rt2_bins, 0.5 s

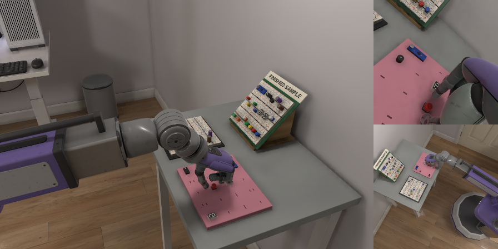R 698 155 835, 0 0 -100, 96 29 0, 11, tips 15 26 122, 15 69 123, 6 36 87, -8 31 78, -18 32 70. Camera 597 -387 1379, 5 83 -56, 100 -7 -1

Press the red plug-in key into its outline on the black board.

0 128 128 124 128 128 128 227 128 129 128 128 126 128 128 128 128 128 128 128 128 128 128
